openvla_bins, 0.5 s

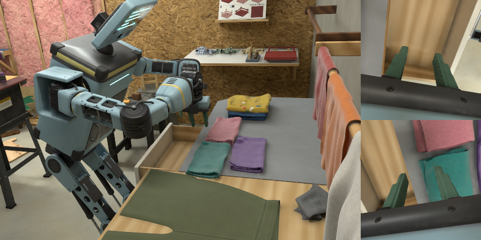R 81 14 1450, 19 82 54, 94 0 -33, 46. L 29 -25 1653, -5 97 23, -96 -11 25, 43. Base. Camera 1512, -7 -92 -38

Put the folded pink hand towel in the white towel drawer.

145 131 158 129 124 136 107 182 115 143 121 133 121 108 128 128 128
